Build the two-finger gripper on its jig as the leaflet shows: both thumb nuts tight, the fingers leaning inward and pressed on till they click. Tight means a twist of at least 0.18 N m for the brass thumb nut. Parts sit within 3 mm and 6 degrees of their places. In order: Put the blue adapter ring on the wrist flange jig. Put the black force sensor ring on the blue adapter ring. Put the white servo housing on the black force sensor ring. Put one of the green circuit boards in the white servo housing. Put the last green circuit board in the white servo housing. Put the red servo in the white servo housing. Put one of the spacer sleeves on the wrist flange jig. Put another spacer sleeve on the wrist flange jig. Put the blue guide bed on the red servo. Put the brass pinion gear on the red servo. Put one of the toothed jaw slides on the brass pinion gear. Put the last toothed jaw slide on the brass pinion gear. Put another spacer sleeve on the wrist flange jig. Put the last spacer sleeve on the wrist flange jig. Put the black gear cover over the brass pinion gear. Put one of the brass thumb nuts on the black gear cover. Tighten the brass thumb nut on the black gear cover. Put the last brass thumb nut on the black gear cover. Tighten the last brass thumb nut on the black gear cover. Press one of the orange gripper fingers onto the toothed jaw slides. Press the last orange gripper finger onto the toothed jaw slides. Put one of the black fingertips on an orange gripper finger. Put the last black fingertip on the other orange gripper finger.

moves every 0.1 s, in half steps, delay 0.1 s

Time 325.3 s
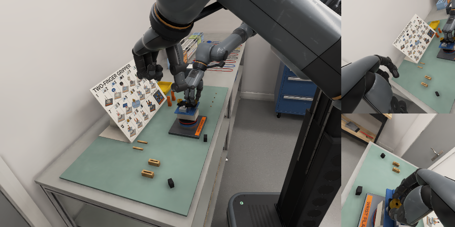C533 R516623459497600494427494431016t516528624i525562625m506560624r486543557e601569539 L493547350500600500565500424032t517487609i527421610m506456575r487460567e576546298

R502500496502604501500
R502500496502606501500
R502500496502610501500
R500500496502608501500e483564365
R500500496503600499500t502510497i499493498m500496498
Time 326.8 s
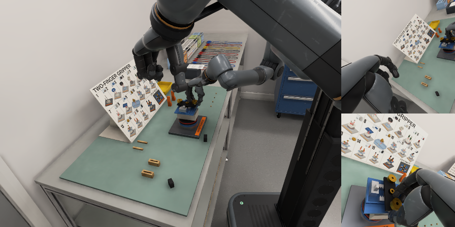C533 R516623459494600503435493576028t517524623i525569625m506567625r487542558e608603486 L493547349500600500565501424032t517487609i527421610m506456575r487460567e576546298

R502496501500448500500r500499505
R500498504500420500500r500499504
R500500504500402500500r500499504
R501498503500396500500e517440630
R500498500500392500500
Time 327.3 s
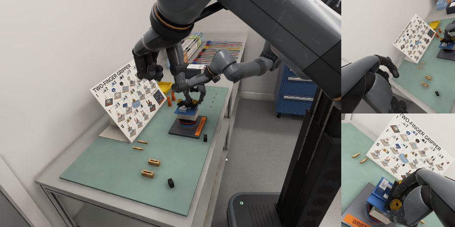C533 R516623459493600500404493529028t517524624i526569625m506569625r487541565e612598505 L493547350500600500565501424032t517487609i527421610m506456575r487460567e576546298

R499498502498392499500
R497498501497396501500
R498498499497402501500
R497498501498408499500
R496498503498412499500
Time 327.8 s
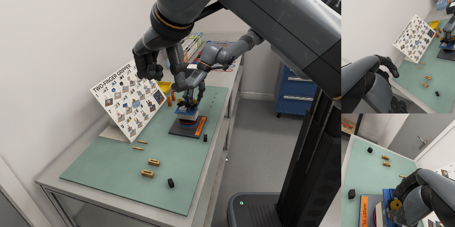C533 R516623459496600495423494436028t517524624i526569625m506569625r487541567e603573537 L493547350499600500565501424032t517487609i527421610m506456575r487460567e576546298

R496498505498414499500e416430522
R496498503499410497500
R498496499499402497500e416502475
R497494496498394499500
R499496497499392497500
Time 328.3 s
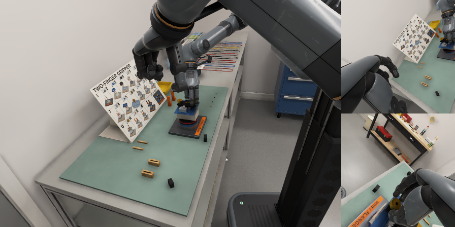C533 R516622459501600495498495400028t517524624i526569625m506569625r487541567e581559541 L493547350499600500565500424032t517487609i527421610m506456575r487460567e576546298

R499498497499392497500
R497498496499392497500
R499500497501404498500
R499502497503422499500
R501502498503448499500t500505500i499493500m500495500
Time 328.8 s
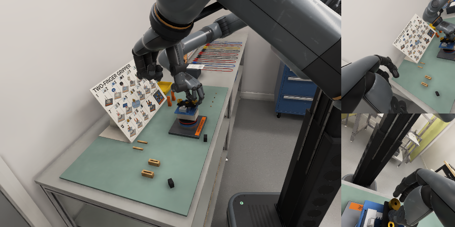C533 R516622459506600497586493449028t517524624i526569625m506569625r487541567e555562523 L493547349500600500565500424032t517487609i527421610m506456575r487460567e576546298

hold
R502500501500494500500t500505500i499492499m500495500
Rt500499500i500498499m500495500
Rm500495500
Rm500494500
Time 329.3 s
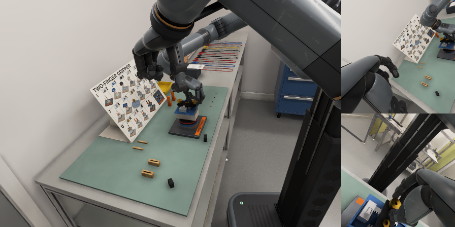C533 R516622459506600499593494464020t516526624i525564625m506562625r487541567e553562521 L493547350499600500565500424032t517487609i527421610m506456575r487460567e576546298

Rt501506499i500497499m500499499
Rt501512497i499494498m500498498r500500498
Rt501514496i499493498m500497497r500500497
Rt501513497m500496498r500500497
R500500500500510500500i499493498r500500497
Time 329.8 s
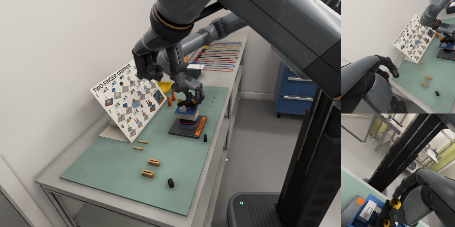C533 R516623459507600499593494464018t516528623i525563625m506560624r487541565e553562521 L493547350500600500565500424032t517487609i527421610m506456575r487460567e576546298

R500500500500532500500i499492498r500500497
R500500500500558500500r500500497
R502500501500584500500e559496553
R502500501500600500500r500500497
R502500501499606502500
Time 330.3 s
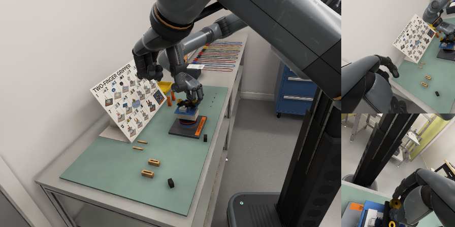C533 R516623459506600497570494429017t516528623i525563625m506560624r487541560e561562529 L493547350500600500565501424032t517487609i527421610m506456575r487460567e576546298

R502500501499606502500t503514497i499492498m500495498r500501498
R502502501500606500500t503515496i499491497
R502502501500602500500t503516495r500501499
R502502501499594502500t503516496m500494498r500501499
R503502499499586502500r500501499
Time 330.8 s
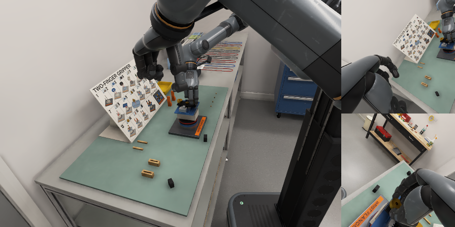C533 R515623460501600494470495405016t515528623i525563625m506560624r487542557e588559543 L493547350500600500565501424032t517487609i527421610m506456575r487460567e576546298

R502500496499586502500e584568478
R502500496499586502500e597614442
R504500497501592503500
R504500497501602503500
R502502496502606501500
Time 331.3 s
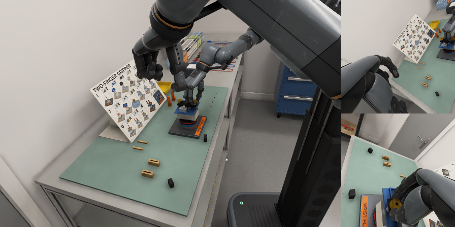C533 R516623459496600494413494451016t515528624i525563624m506559624r486543557e607578533 L493547350500600500565500424032t517487609i527421610m506456575r487460567e576546298

R502500496502608501500
R502500496503608499500e498572366
R500500496503606499500t505516495m500494497
R500500496503594499500t502508498i500495499m500497499
R500500496502574501500t499500500i500500501m500500501
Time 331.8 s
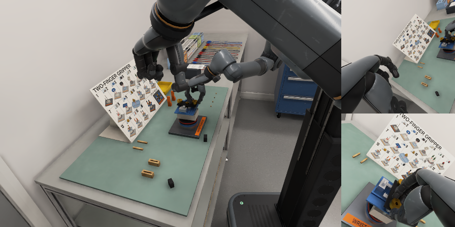C533 R516623459493600500412494546016t515528624i525563625m506559624r486543557e612600498 L493547350500600500565500424032t517487609i527421610m506456575r487460567e576546298

R500500496503546499500t499499500i500501500m500501500e473512445
R500500496503522499500t500499500i500501499m500501499
R501500498501506498500t501498500i500502499m500502499
Rt501497500i500503500m500502500
Rt501497500i500504500m500507500r500499504
